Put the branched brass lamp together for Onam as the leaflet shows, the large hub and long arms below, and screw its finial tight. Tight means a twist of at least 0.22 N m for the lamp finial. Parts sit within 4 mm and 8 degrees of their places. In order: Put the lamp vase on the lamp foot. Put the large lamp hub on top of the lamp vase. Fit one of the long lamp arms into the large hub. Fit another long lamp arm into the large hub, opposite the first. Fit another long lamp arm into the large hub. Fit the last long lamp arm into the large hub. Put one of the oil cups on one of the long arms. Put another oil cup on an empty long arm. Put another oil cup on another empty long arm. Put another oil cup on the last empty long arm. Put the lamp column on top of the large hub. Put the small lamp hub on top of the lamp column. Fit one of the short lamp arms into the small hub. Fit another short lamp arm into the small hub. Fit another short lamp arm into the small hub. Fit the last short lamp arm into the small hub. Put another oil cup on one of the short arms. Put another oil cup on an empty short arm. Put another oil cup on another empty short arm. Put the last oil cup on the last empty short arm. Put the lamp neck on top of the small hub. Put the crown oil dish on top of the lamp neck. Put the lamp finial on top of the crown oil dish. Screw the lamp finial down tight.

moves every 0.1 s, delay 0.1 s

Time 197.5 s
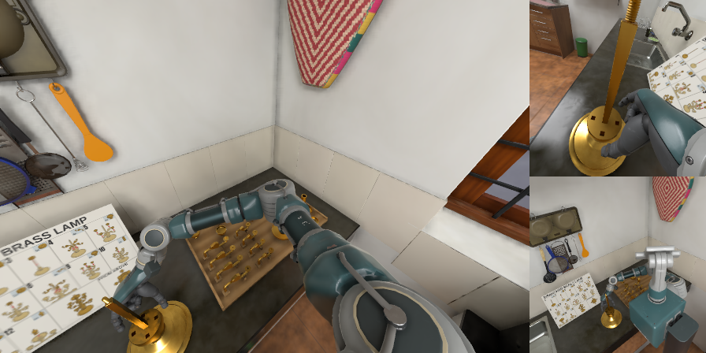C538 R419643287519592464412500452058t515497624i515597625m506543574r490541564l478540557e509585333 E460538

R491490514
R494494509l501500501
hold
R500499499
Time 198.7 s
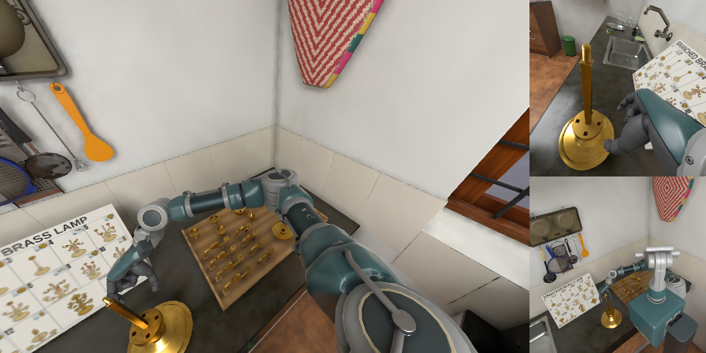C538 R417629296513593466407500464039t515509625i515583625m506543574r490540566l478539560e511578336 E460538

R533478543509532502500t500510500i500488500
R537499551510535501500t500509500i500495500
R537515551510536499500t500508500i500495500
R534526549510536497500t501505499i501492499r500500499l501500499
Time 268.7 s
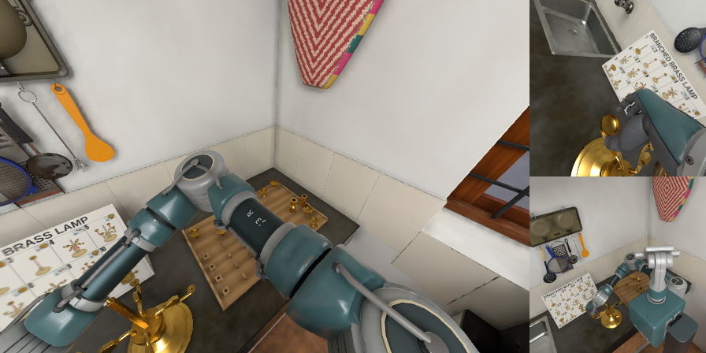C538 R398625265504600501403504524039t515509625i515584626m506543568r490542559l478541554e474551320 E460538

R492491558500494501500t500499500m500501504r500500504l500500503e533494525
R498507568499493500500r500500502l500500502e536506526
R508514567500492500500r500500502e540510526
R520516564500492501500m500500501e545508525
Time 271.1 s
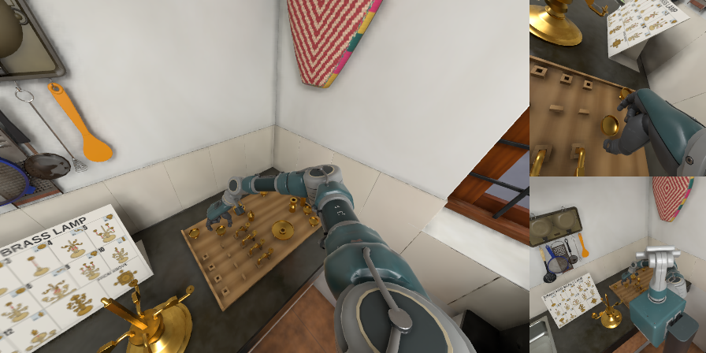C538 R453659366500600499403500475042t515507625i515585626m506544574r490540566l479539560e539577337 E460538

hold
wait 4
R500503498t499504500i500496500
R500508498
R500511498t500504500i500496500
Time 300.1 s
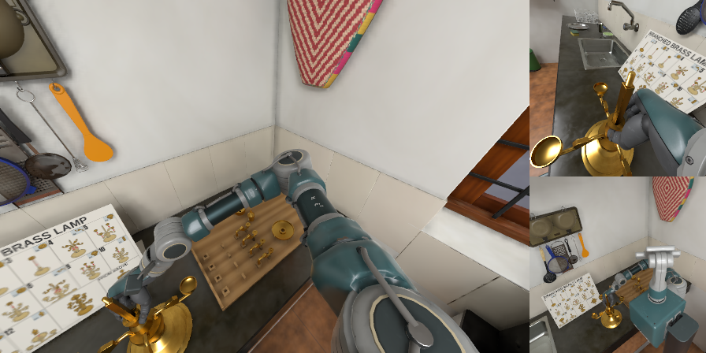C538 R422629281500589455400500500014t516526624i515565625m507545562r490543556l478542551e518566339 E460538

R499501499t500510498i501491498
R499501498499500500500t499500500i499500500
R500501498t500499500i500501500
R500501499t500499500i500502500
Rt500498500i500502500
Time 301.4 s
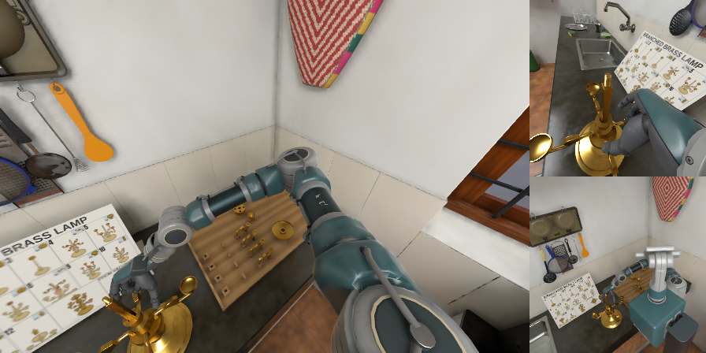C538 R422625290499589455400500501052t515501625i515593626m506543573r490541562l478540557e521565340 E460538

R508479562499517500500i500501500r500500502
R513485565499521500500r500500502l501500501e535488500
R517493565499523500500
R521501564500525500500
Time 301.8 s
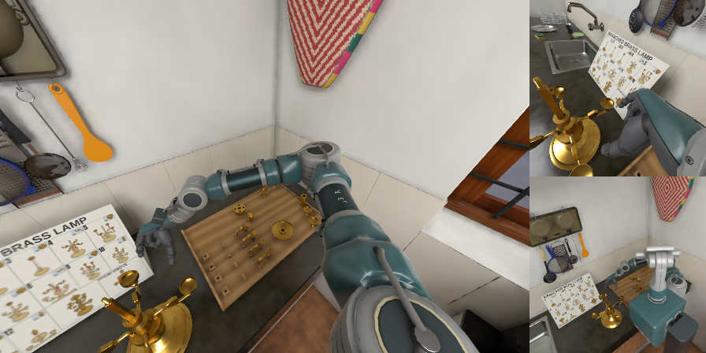C538 R426618319486589456404500528055t515499625i515594626m506544574r490541565l479540559e537560340 E460538

R525509562500526499500r500500501l500499501
R529516559499526500500
R532521556499527500500e530504493
R534524554500528500500e526503493
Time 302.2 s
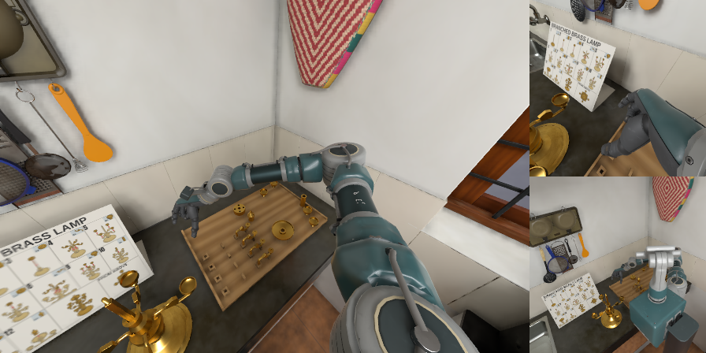C538 R438624345471588462421501561055t515499625i515594626m506544574r490541566l479539559e551561338 E460538

R533524553500528501500
R533526553500527501500
R534526553500527501500
R533526553500526500500
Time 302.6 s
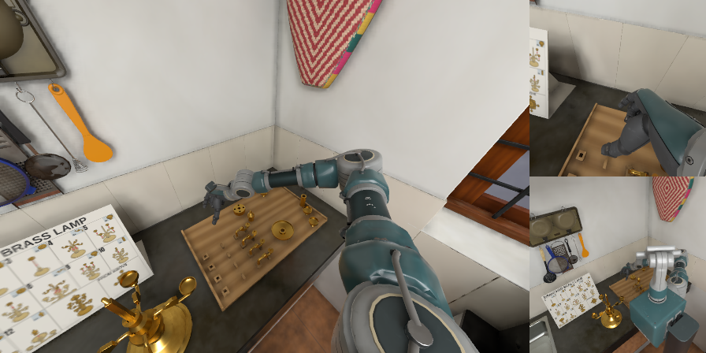C538 R451634368459588475450500586055t515499625i515594626m506544574r490541566l479539559e559565335 E460538

R532527551500526501500
R530528548500524501500
R528529543500522501500e497514499
R523529536500518500500
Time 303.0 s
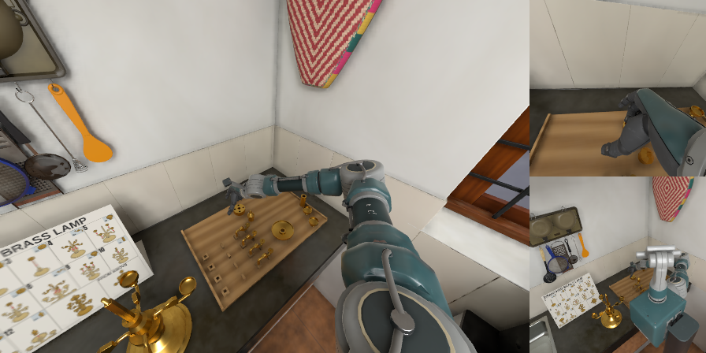C538 R464646388452587490481501598055t515499625i515594626m506544574r490541566l479539559e560571333 E460538

R517529529500515500500
R511527519500512500500
R507524511501509500500
R503519504501505500500
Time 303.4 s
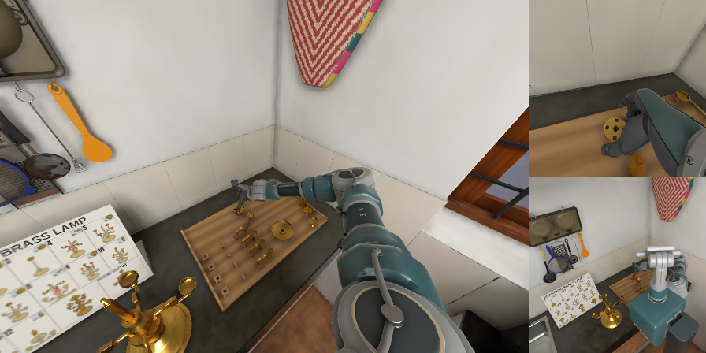C538 R469656397451587497497501600055t515499625i515594626m506544574r490541566l479539559e557576333 E460538

R501513500
R500507499
hold
hold
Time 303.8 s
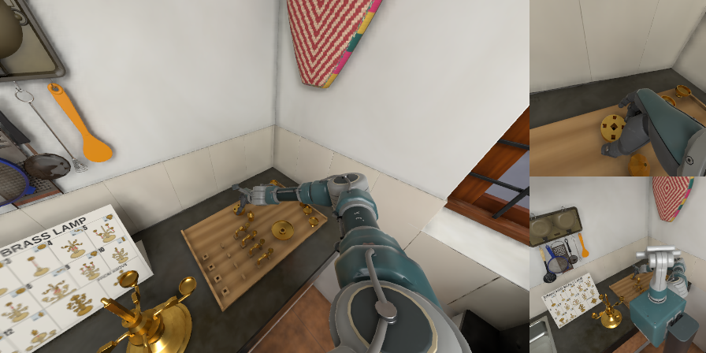C538 R470661399451587499500501600055t515499625i515594626m506544574r490541566l479539559e555580333 E460538

R500499498
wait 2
R500505498t500504500i500496500
R499511497500500501500
R499514497i500496500
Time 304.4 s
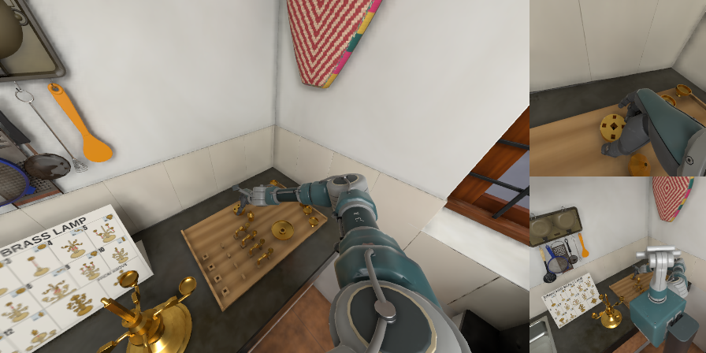C538 R470663399450587499500501600050t516502625i515591626m506544574r490541566l479539559e554582333 E460538

R499513498t499504500i500496500
R500507498i500496500
R500503498t500504500i500496500
Rt500503500i500496500
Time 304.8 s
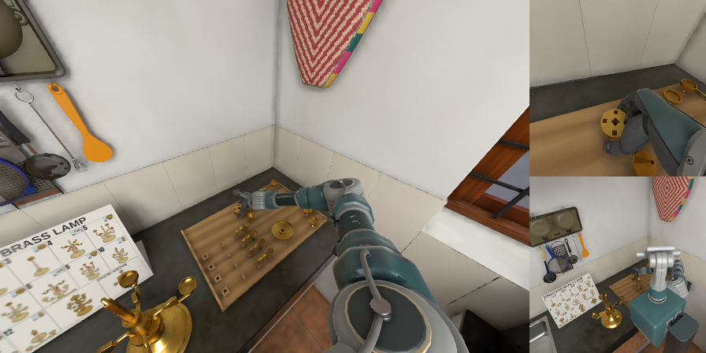C538 R470667398450587499500501600043t515506625i515586626m506544574r490541566l479539559e553584332 E460538

R500499498t500503500i500496500
Rt500503500i500495500
Rt500503500i500495500
Rt500503500i500501500
Rt500503500i500501500
Rt500499500i501500500
Rt501510499i501487499m500500499r500500499l500500499
Rt502522497i502475496m500500497r500500497l501500497
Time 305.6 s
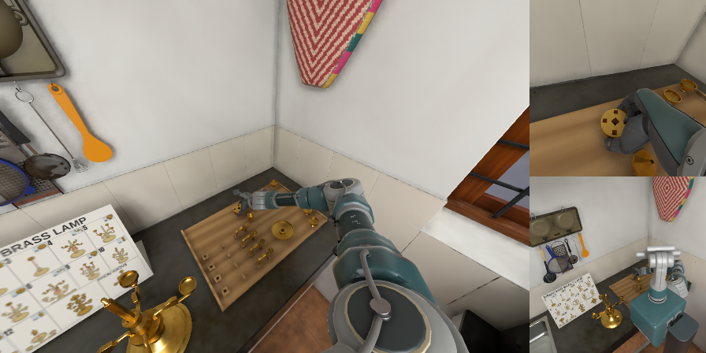C538 R470667398450587499500501600036t515511624i515582625m506544573r490541566l478539559e553584332 E460538

Rt502531494i503467493
Ri503469493m500500497r500500497
Rt502533493i503467492m500500497r500500497l501500497
Rm500500497
R500498499m500500497r500500497
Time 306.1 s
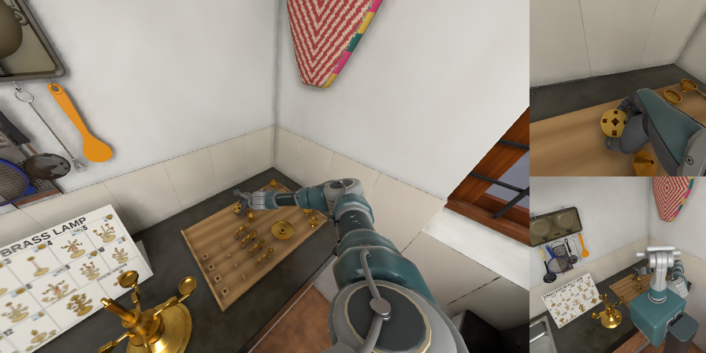C538 R470667398450587499499501600035t515512625i515581625m506544569r490540561l479539555e553584332 E460538

Rm500500497r500500497l500500498
hold
Rm500500497r500501497l500501498
hold
hold
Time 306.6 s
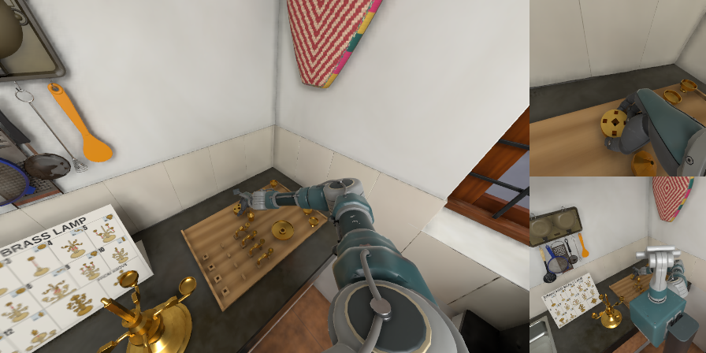C538 R470667398450587499499501600035t514512625i514580625m506544565r491541557l479540552e553584332 E460538

R500490498m500501498r499501499l500501499
R500480496e506487502
R496463489501496500500e511477503
R492450479501491500500r500501499l500501500
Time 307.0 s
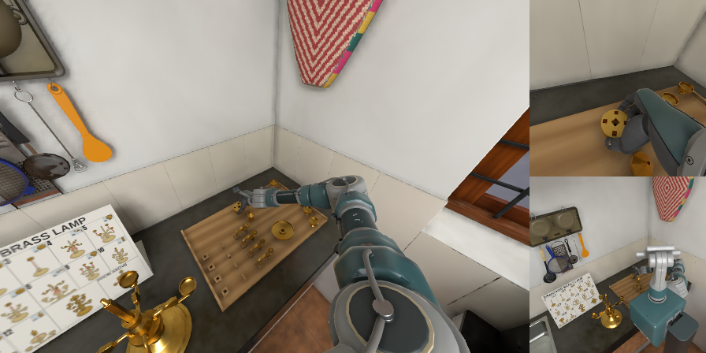C538 R469660397450587499498500600035t514512625i514580625m506545563r490542557l479541551e556579332 E460538

R487444466500487500500
R483448456499485500500
R479453448499484500500
R478457445500483500500
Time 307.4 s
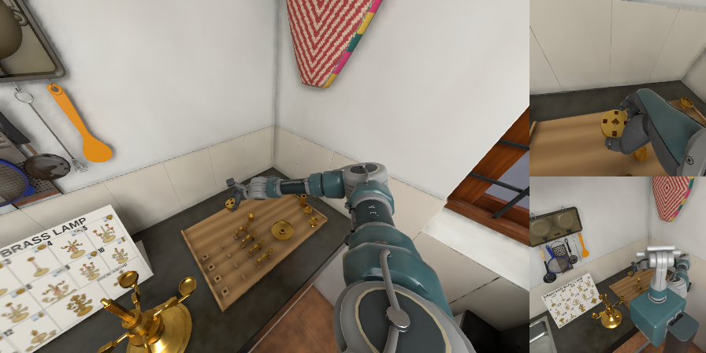C538 R463640381451587489479501598035t514512625i514580625m506545563r490542556l478542551e563570332 E460538

R477459443500483500500e507483499
R477461442499482500500
R476461441499481500500
R476462441499481500500
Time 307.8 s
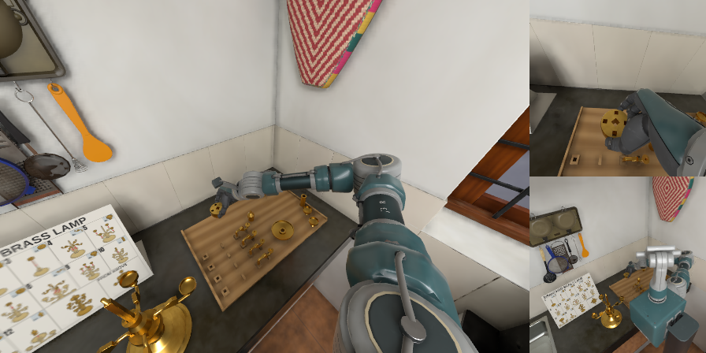C538 R455626362455587479459501591035t514512625i514580625m506545563r490542556l478542551e566565332 E460538

R476461441500481500500
R476462442500481500500e488487506
R476462442500481500500e484485508
R476462442499481500500
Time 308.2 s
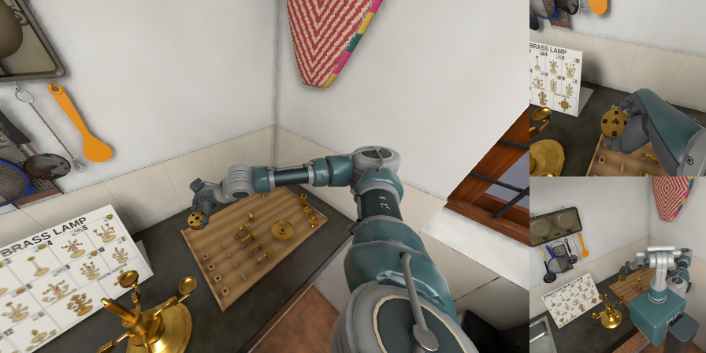C538 R445611339462587468437501578035t514512625i514580625m506545563r490542556l478542551e563560333 E460538

R476462441499481500500
R476461442499482500500
R476462442500483500500
R477463443500483500500e463482507
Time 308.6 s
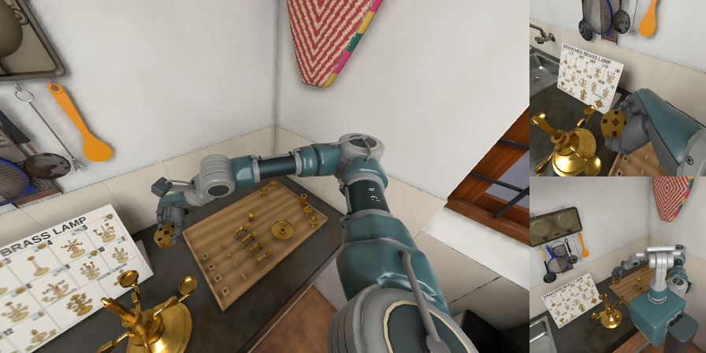C538 R436596315471586458420502560035t514512625i514580625m506545563r490542556l478542551e553555337 E460538

R478467443499484500500e461481505
R479471446499486500500e461481503
R480481450500489500500
R482491456500490500500
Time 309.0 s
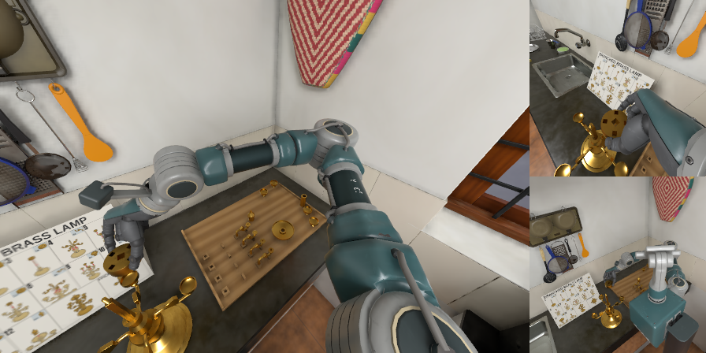C538 R427584293481586453409502541035t514512625i514580625m506545563r490542556l478542551e537547339 E460538

R488505468500492500500
R493514480499494501500
R497517491
R499513496
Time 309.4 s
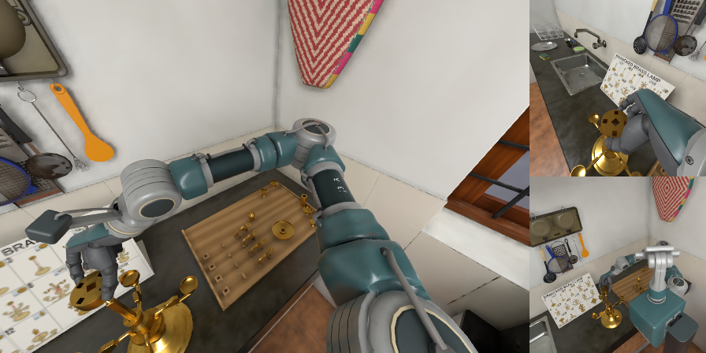C538 R423588282485586451405502532035t514512625i514580625m506545563r490542556l478542551e525548340 E460538

R500507498
R500503497
hold
hold
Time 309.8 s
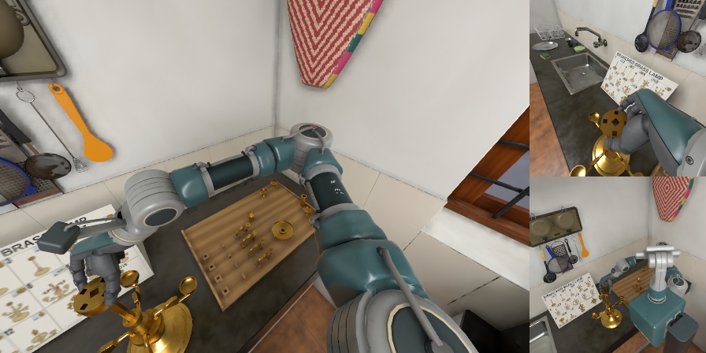C538 R423590281485586450405502532035t514512625i514580625m506545563r490542556l478542551e525550340 E460538

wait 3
R500499499
Rt502533492r500501500
hold
R500499498
hold
